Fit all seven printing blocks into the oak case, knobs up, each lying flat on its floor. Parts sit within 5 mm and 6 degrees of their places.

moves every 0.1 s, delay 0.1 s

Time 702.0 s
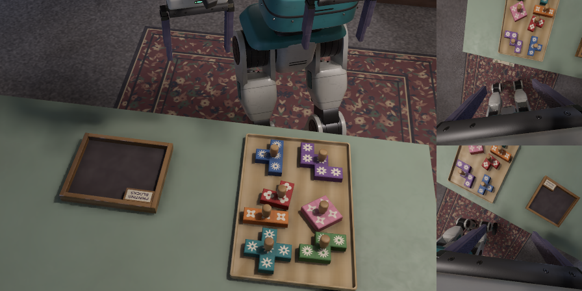C551 R488708490500600500403500477128e438657543 L569707500500600500403500477128e639650526

hold
B501500506
B503500521
R501500499 B506500539
L502500499 B508500551
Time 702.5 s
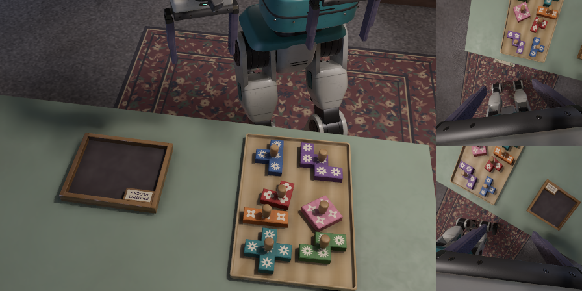C551 R493708487500600500404500473128e439657540 L573707500500600500404500473128e641650527

B509501554
R501500500 B508501549
B506500535
R499500501 B503500516
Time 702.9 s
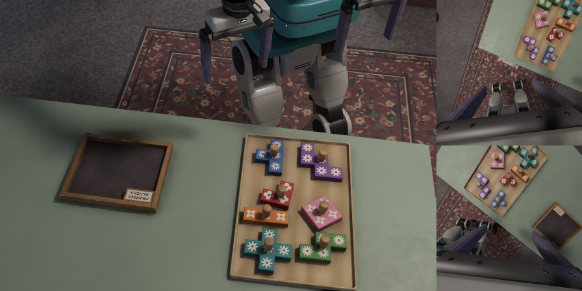C551 R512708473500600500409500459128e451657517 L589707499500600500409500458128e652650537

R497500501 L498500500 B509500504
B523500504
B536500508
B541500510
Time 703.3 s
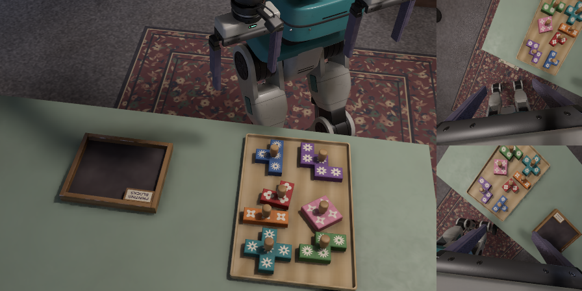C551 R517708467500600499410500456128e455657509 L593706494500600499410500456128e655650535

B536500508
B522500505
hold
hold
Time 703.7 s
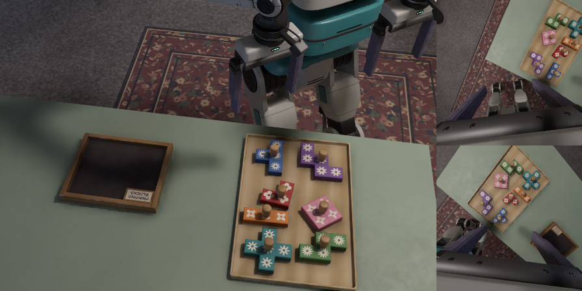C551 R526708453500600500411500455128e463657493 L602707481500600500411500454128e663650524

hold
hold
L500501499
hold
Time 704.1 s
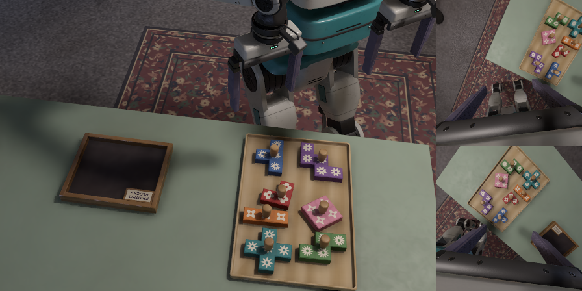C551 R525708454500600500411500455128e463657493 L601707483500600500411500454128e663650524

hold
hold
R503508502500508500460 L504500504
R505516504500517500460 L509500508
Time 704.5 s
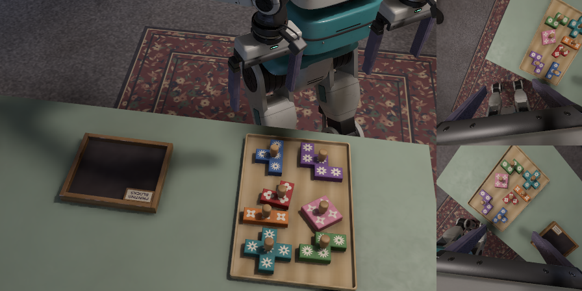C551 R525708454500600500410500456128e463657493 L601707483500600500411500454128e663650524

R505517504500524500460 L516500514
R504513503500528500460 L521500519
R504510502500530500460 L523500521
R503509502500531500460 L522500521
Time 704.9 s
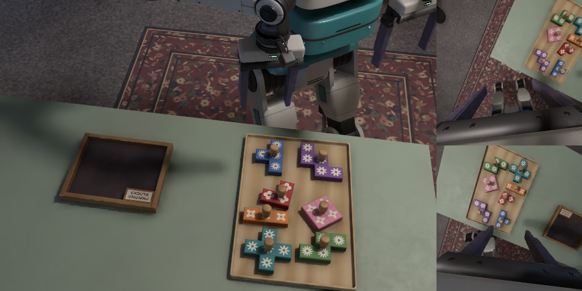C551 R527715455500600500400500493088e463658493 L609707490500600500411500454128e670651528

R503510502500531500460 L517500516
R503509502500530500460 L511500511
R502509502500530500477 L505500505
R502509502499531500500
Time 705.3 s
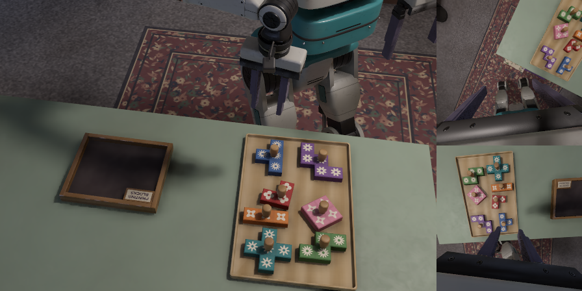C551 R529719456500600500408500539048e464656493 L615707496500600499411500454128e679652534

R503509502500531500500 L500500500
R503509502500530499500e500502499
R503509502500530499500
R503509502500531500500
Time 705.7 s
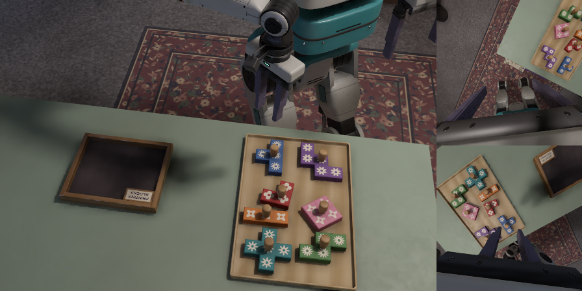C551 R530723457500600500436500577044e464655493 L615707496500600500411500454128e679652534

R502509502500531500500
R503509502500530500500
R503509501500530500500
R503509501500531500500
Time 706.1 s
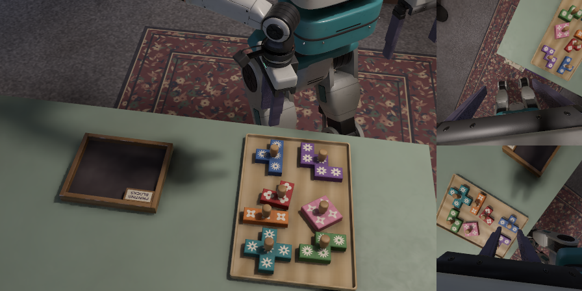C551 R531728458500600500477500597044e465653493 L615707496500600500411500454128e679652534

R502509502499531500500
R502509502499531500500
R503509502500531499500
R503509502500530499500
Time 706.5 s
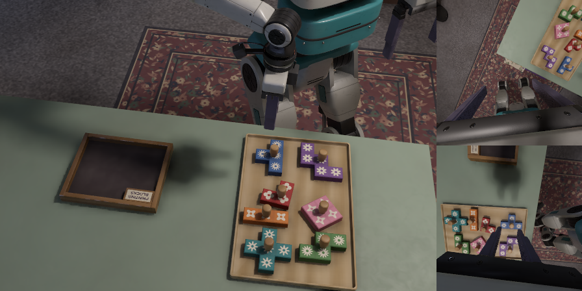C551 R532732459500600500525500597044e467650493 L615707496500600500411500454128e679652534

R502509502500530500500
R502509502500531500500
R503509502500531500500
R503510501500530500500
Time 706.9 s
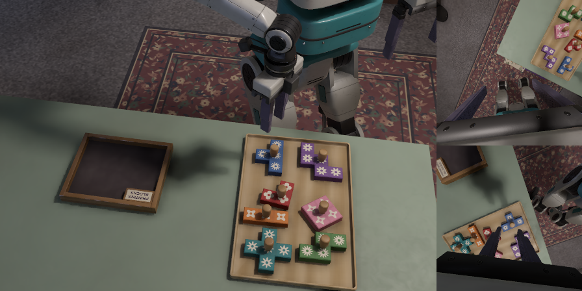C551 R533736460500600500566500575044e469647493 L615707496500600500411500454128e679652534

R503510501500530500500
R503510502499531500500
R503513503499531500500
R504515503500528499500
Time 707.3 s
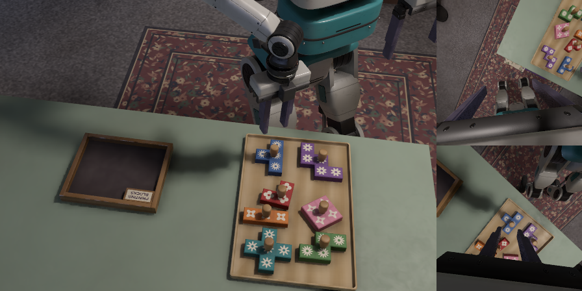C551 R534740460500600500593501537044e473642492 L615707496500600500411500454128e679652534

R504518503500519499500
R504520503500510500500
R503515502500504500500
R502508500
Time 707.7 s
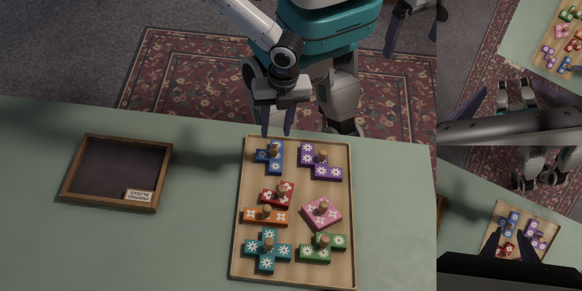C551 R536748462500600500599500512044e478641488 L615707496500600500411500454128e679652534

hold
hold
hold
R500504500500506500500
R500508500500513500500
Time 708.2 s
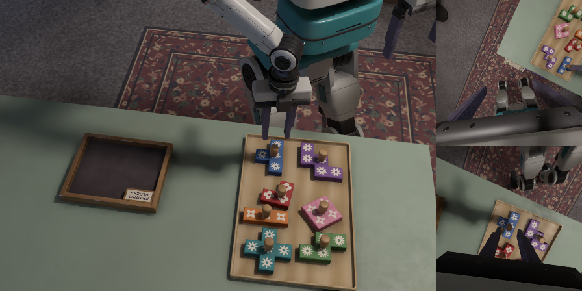C551 R536750462500600500599500512044e478641487 L615707496500600500411500454128e679652534

R500508499500516500500
R501506499500517500500
R501505500500517500500
R501505500500517500500
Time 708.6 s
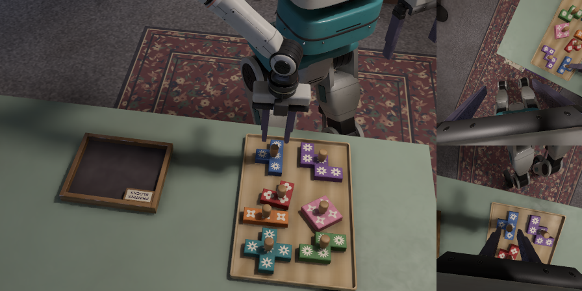C551 R536753462500600500599500490044e481640485 L615707496500600500411500454128e679652534

R500506500500517500500
R500506500499517500500
R501505499499517500500
R501505500500517500500
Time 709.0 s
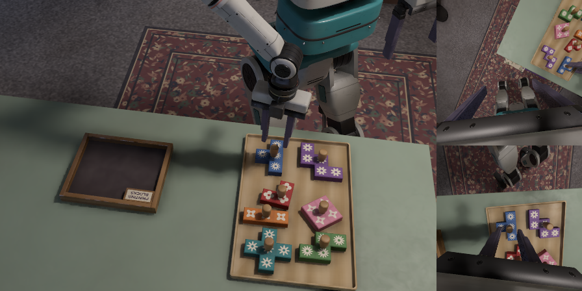C551 R537755462500600500593500464044e484639484 L615707496500600500411500454128e679652534

R500505500500517500500
R500505500500517500500
R500505500500517500500
R500507499500516500500e504502495
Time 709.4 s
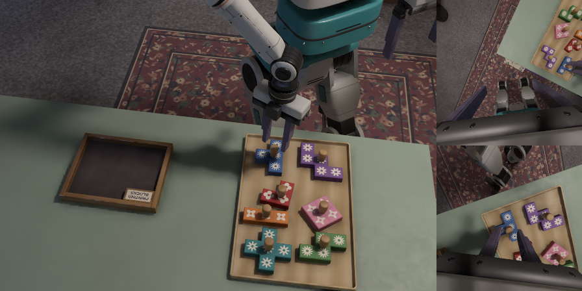C551 R537758462500600500580500441044e487638482 L615707496500600500411500454128e679652534

R500511500500512500500e499510492
R501515500500508500500e497515490
R500517500e500514490
R500515500
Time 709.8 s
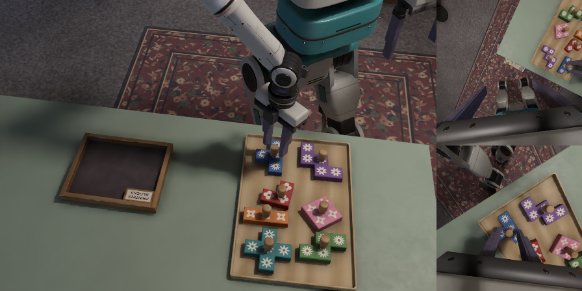C551 R537762461500600500568500426044e487641479 L615707496500600500411500454128e679652534

R501508500
hold
R500500500
hold
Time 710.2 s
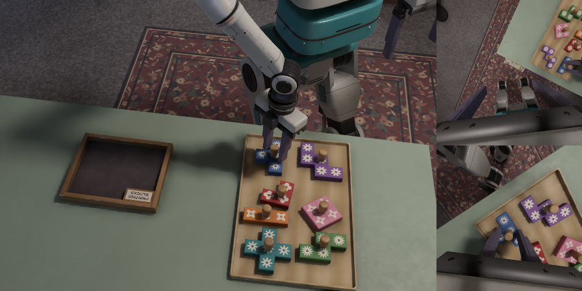C551 R537766461500600500567500426044e489644476 L615707496500600500411500454128e679652534

R500500500500500500460
R500500500500500500460
R500500500500500500460
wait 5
R500500500500500500473
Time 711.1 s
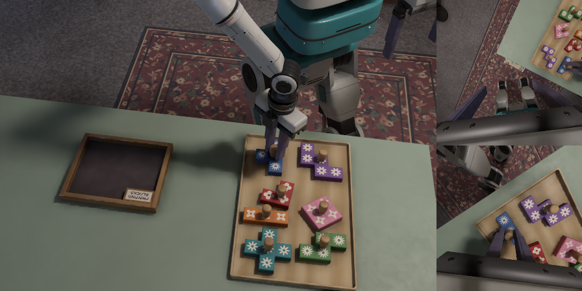C551 R537766461500600500567500426021e489644476 L615707496500600500411500454128e679652534

hold
R500498500
R500489500
R499477500
R495464500
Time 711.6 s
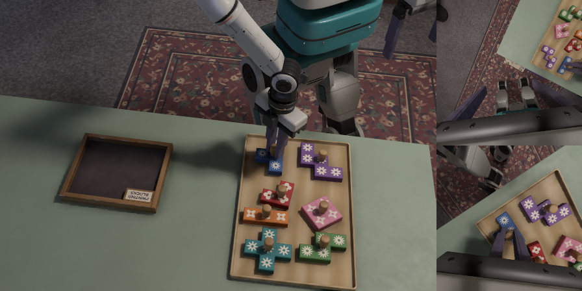C551 R537764461500600500567500426021e488643478 L615707496500600500411500454128e679652534

R488458500500498500500
R476467500500488500500
R464480501501478501500
R460491501501472501500
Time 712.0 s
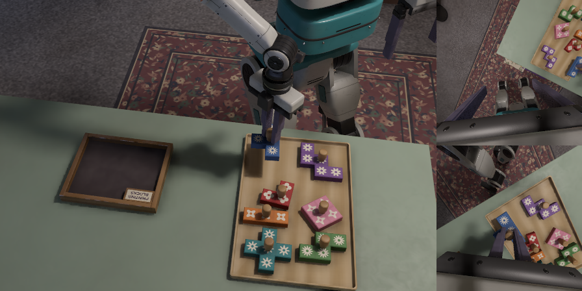C551 R531749461501600499573499431021e475640491 L615707496500600500411500454128e679652534

R460497501500469501500e478506531
R460499501500468501500e486499529
R460499500500469501500
R460499500500469501500
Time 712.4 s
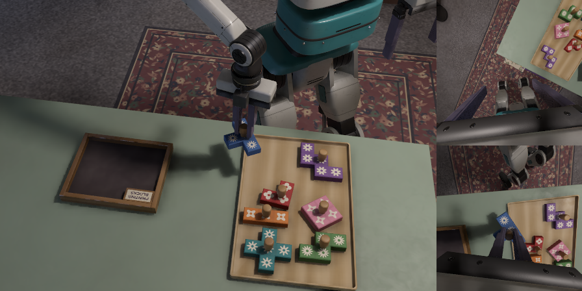C551 R514746461501600500595499470021e464643505 L615707496500600500411500454128e679652534

R460498500500468501500
R461498500500468501500
R461499501500469501500
R461499501500469501500
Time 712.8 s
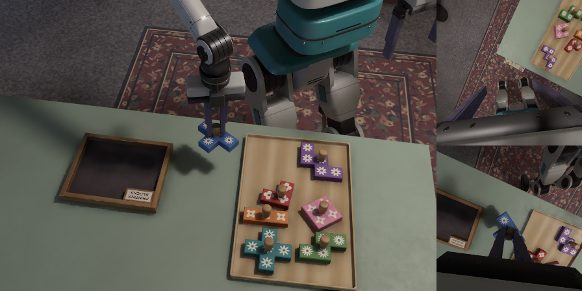C551 R497746461501600500598499518021e460643517 L615707496500600500411500454128e679652534

R462498501500468501500
R462498500500468501500
R461498500500468501500
R461498501500469500500
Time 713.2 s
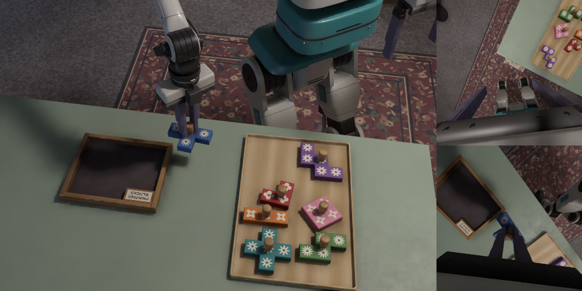C551 R480745461500600500579500561021e458644525 L615707496500600500411500454128e679652534

R462498501500469500500
R462499500500468501500
R462499500500468501500
R462499501500468501500
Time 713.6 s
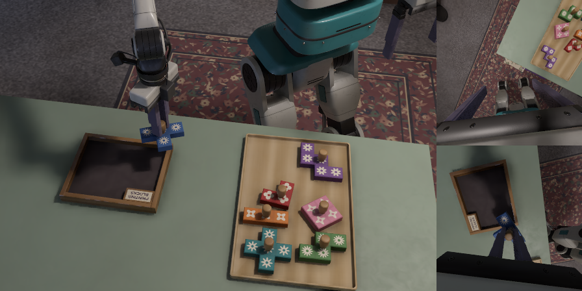C551 R463745461501600500542500591021e456648530 L615707496500600500411500454128e679652534

R461498501500468501500
R461498500500469501500
R462499500500469501500
R462499500500468501500
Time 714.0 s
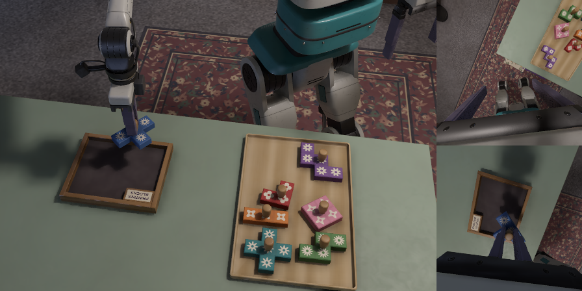C551 R446744461501600500495500600021e453652532 L615707496500600500411500454128e679652534

R462498501500469501500
R461499501500470501500
R461501500500473501500
R467505500500482501500
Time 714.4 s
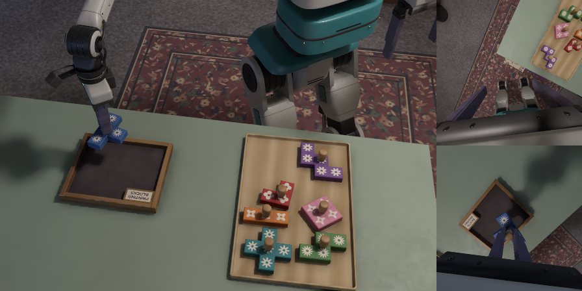C551 R429744461500600500450500587021e451658531 L615707496500600500411500454128e679652534

R477509501500491501500
R488509500
R496508500
R500507500
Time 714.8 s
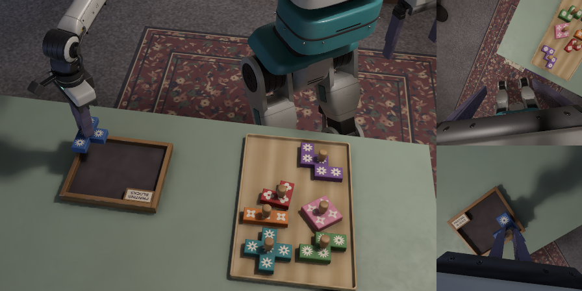C551 R418747461500600500436500577021e450662527 L615707496500600500411500454128e679652534

R500505499
hold
hold
hold
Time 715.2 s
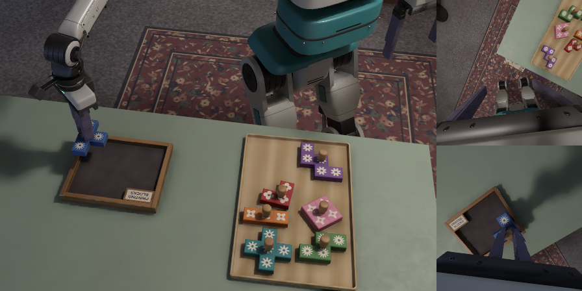C551 R418749461500600500436500577021e450663527 L615707496500600500411500454128e679652534

R499509497
R498518495501499499500
R499523495
R500523498
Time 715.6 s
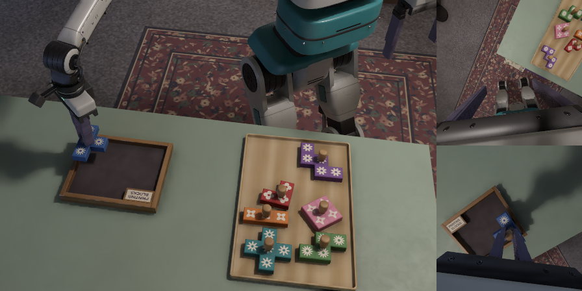C551 R418755459501600501435500576021e450665524 L615707496500600500411500454128e679652534

R500518500
R500514500e499507499
R500512500
R500511500
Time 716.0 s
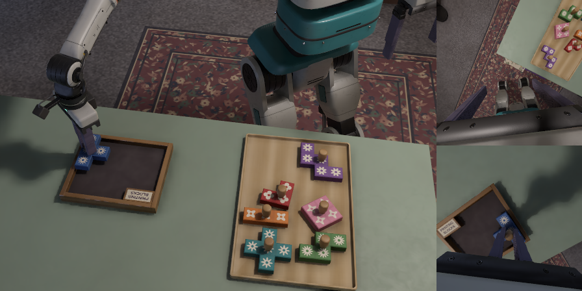C551 R418763459501600500435500576021e449668522 L615707496500600500411500454128e679652534

R500506500
hold
hold
R500500501500500501523
hold
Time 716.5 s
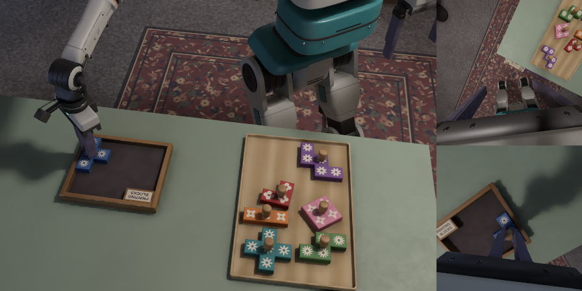C551 R418765459500600500435500576021e449669521 L615707496500600500411500454128e679652534

R500500500500500500500
hold
R500500500
hold
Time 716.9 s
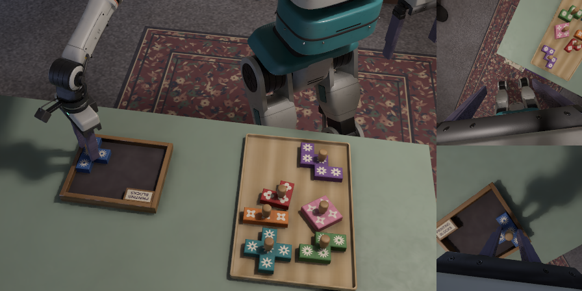C551 R418765459500600500435500576044e449669521 L615707496500600500411500454128e679652534

R500494500
R500484500
R507475498
R519471494
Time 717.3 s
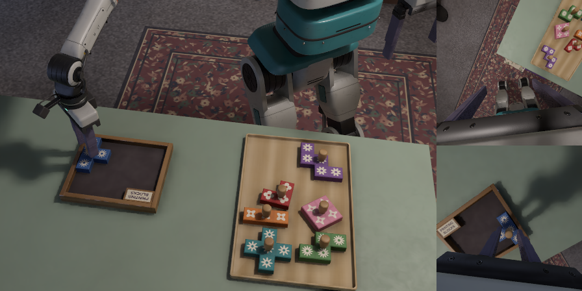C551 R418760459500600500435500576044e449668522 L615707496500600500411500454128e679652534

R532477491
R543489487500501500500
R550497486500502500500
R551500485500502499500e501499495
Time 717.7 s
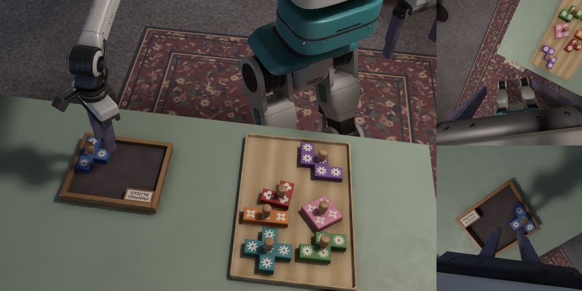C551 R434752455499600500436499577044e450662525 L615707496500600500411500454128e679652534

R551501485500502499500e500504492
R551501485500502499500
R551501485500502499500
R551501485500502499500
